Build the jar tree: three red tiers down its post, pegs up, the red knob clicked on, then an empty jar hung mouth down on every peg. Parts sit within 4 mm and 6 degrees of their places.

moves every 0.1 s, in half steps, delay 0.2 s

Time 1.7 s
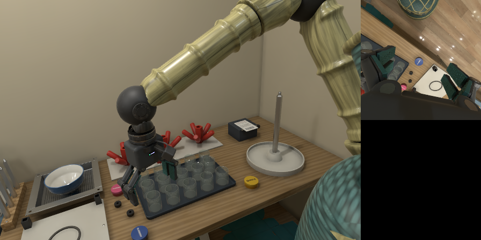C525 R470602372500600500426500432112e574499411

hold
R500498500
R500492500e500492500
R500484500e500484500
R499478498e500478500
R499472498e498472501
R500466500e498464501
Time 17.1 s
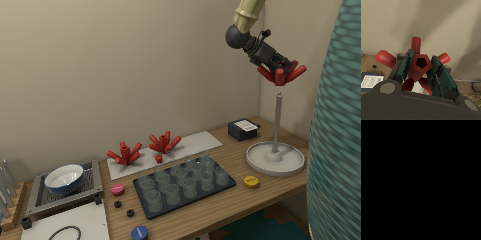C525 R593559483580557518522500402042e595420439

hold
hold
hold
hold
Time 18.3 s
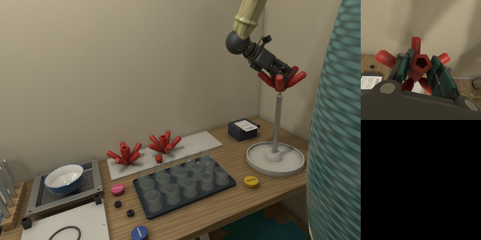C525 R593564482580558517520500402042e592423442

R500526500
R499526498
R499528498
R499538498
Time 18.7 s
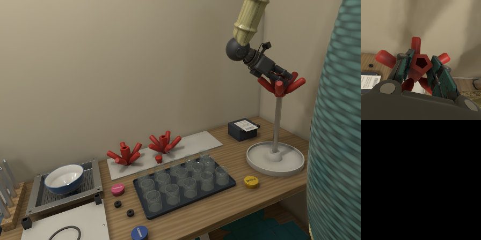C525 R593570482580558516520500402042e589428446

R500554500e478538531
R498576501e471556543
R498594501e458572549
R500602500e453580548
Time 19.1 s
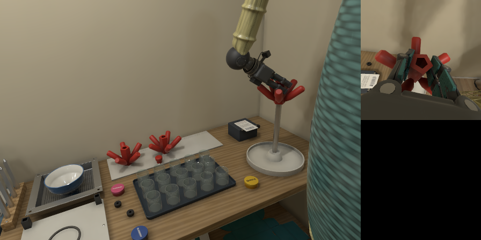C525 R593578482580558517520501402042e584434451

R499604498e453584546
R499606498e456588543
R499604498e459590538
R499598498e465586532
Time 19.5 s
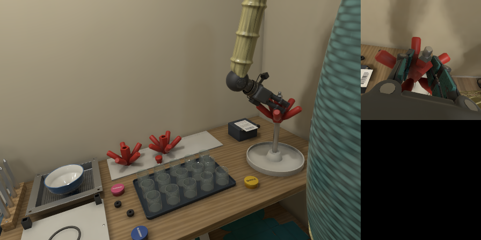C525 R593602483580557516520500402042e574452461

R499588498e470580527
R499574498e474570520
R499564498e480560516
R499552498
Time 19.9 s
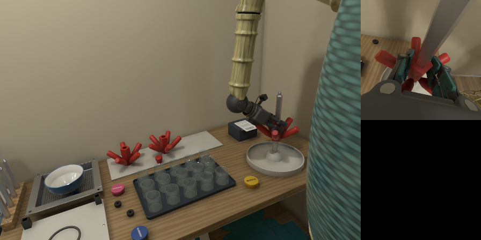C525 R593624482580558516520500402042e565472469

R499540498
R498526499
R498512499
R499504498
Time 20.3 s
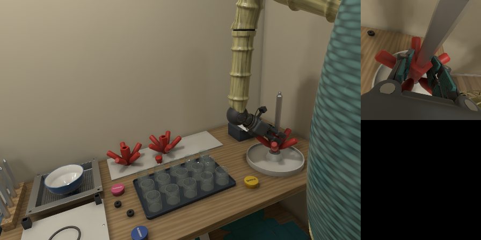C525 R593636482580558517520500402042e561483472

hold
hold
R500498500500500500512
hold
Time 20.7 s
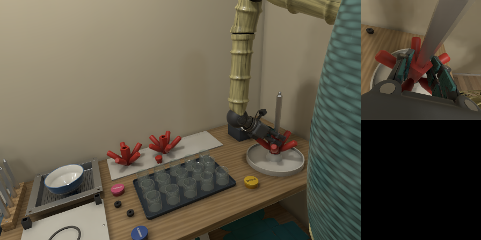C525 R593638482580558517520500402042e560485472

hold
hold
hold
hold
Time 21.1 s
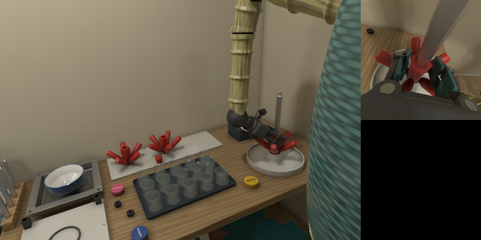C525 R593638482580558517520500402054e560485472

hold
hold
R500502500
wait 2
R491492498
R478480496
R460458492e503466489
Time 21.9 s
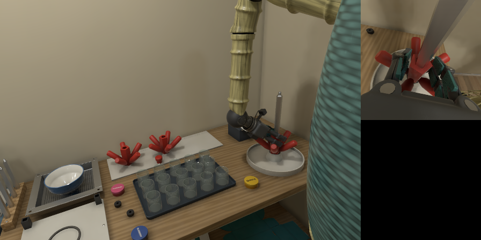C525 R593638482580558517520500402054e560485472

R443442489500498500506
R424444494501494502500
R409456502501488502500
R402474513501486504500e470484473
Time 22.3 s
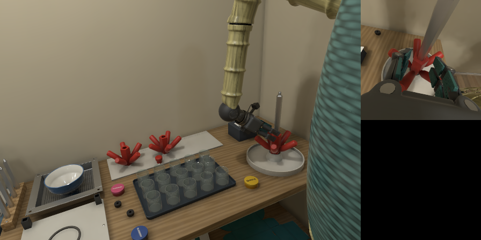C525 R583628481579558518522500402060e560478469

R398490522501486504500e469500479
R398502528501486504500e462514482
R398508528501484504500e457520481
R398510528501484504500e460524482
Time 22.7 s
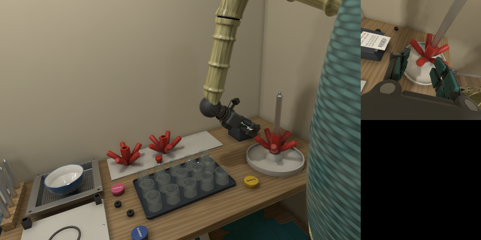C525 R563623484576560525530502405060e553473462

R398514528503484503500e460528482
R400514530503484503500e460532482
R398516530501482504500e459532480
R399514532503482503500e459534480
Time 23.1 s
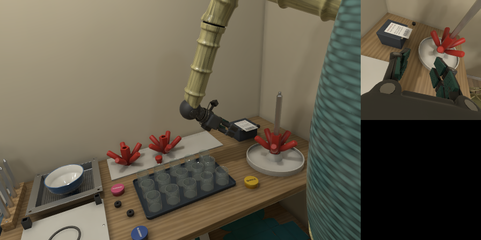C525 R538626491570562535542504409060e544479458

R398514530503482503500e459538480
R398514528503480503500e461536478
R400512528502480501500e460538476
R398510528502480501500e465540479
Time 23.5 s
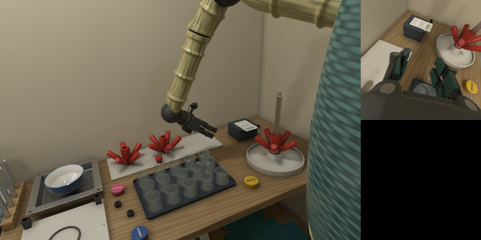C525 R515629497564562545553505416060e535486454

R397510527502478501500
R395508527502478501500
R395504525504478501500
R396502523504476499500e466548474
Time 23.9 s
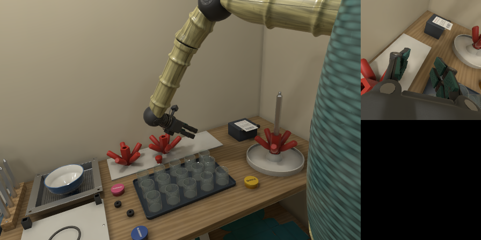C525 R492631503557562554565506425060e527496449

R396500523501474496500e473548476
R406498520500472492500e472546475
R417498517502472491500
R447504513502478491500
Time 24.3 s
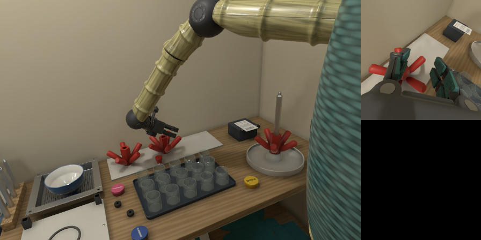C525 R470631509548560564577505437060e519506443

R479508508500486494500
R497506505
R502502501500498500500
hold
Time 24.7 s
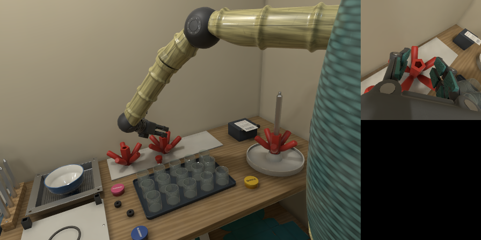C525 R460632511543557570585500448060e515514439

R500500500
hold
hold
hold
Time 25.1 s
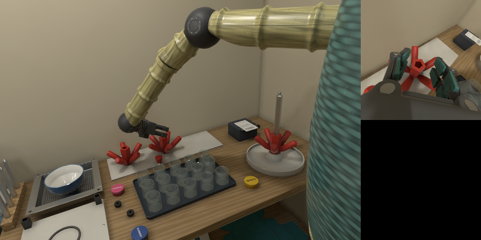C525 R460632511542558570586500448060e515514439

R503508503
R504520507
R508540512
R511552518
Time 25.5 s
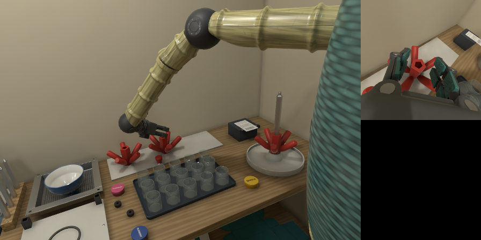C525 R460633511542558570586500448060e515514439

R511552518
R510540514
R507528509
R504516505e506518507
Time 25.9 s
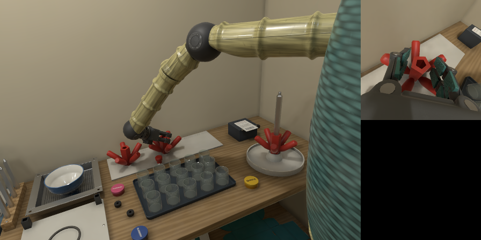C525 R463644515543558570585500448060e515524440

hold
hold
hold
R500504500499500498490
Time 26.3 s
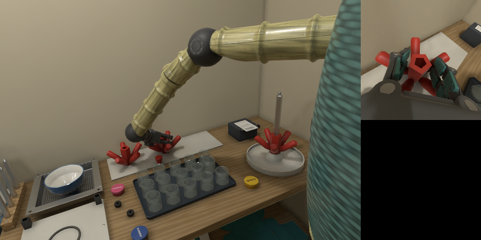C525 R463647516542558570585500448060e516528441

R500504500499500498490
R500500500500500500476
hold
hold
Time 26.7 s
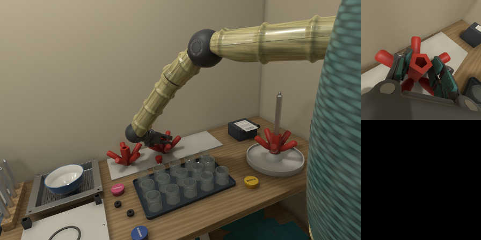C525 R463647516543558570585500448047e516529441

hold
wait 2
R499486498
R501468498
R506440498500506500500
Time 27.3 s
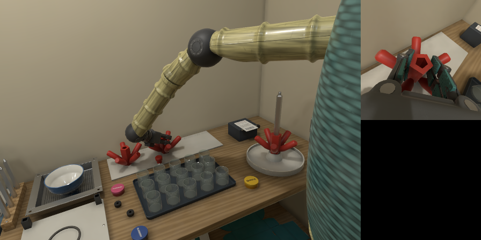C525 R464647516542558570585500448042e516528441

R517418495498512501500
R537410490496518501500e522410521
R556412484496522499500e534406526
R568418483496522499500
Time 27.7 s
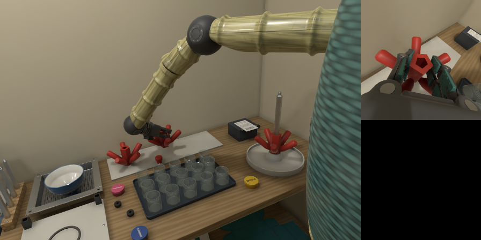C525 R464638516544558569584500446042e517516441

R574422482496520499500
R579426478496520499500
R581428477498520499500e546414516
R583432479498520499500e550418515
